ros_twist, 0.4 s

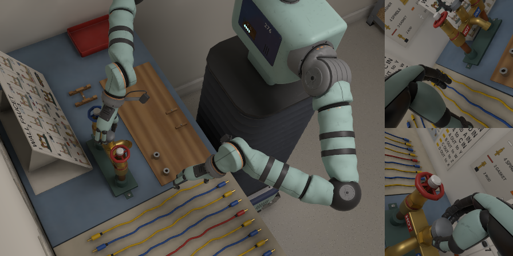R 563 9 188, -2 0 -100, 87 50 -2, 30, tips 13 17 104, 20 59 105, 5 60 105. L 412 239 153, 0 0 -100, -94 33 0, 71, tips 13 2 105, 20 -81 105, 5 -81 105. Base. Camera 813 695 1458, -32 -40 -86, -86 50 9

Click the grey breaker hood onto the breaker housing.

right_twist: {linear: {x: 0.001, y: 0.001, z: -0.013}, angular: {x: 0.00, y: 0.01, z: 0.02}}
right_gripper: {position: 0.015}
right_thumb: {thumb_x: 0.000, thumb_y: 0.000, thumb_z: 0.000}
right_index: {index_x: 0.000, index_y: 0.000, index_z: 0.000}
right_middle: {middle_x: 0.000, middle_y: 0.000, middle_z: 0.000}
left_twist: {linear: {x: 0.000, y: 0.000, z: 0.000}, angular: {x: 0.00, y: 0.00, z: 0.00}}
left_gripper: {position: 0.071}
left_thumb: {thumb_x: 0.000, thumb_y: 0.000, thumb_z: 0.000}
left_index: {index_x: 0.000, index_y: 0.000, index_z: 0.000}
left_middle: {middle_x: 0.000, middle_y: 0.000, middle_z: 0.000}
cmd_vel: {linear: {x: 0.000, y: 0.000}, angular: {z: 0.000}}
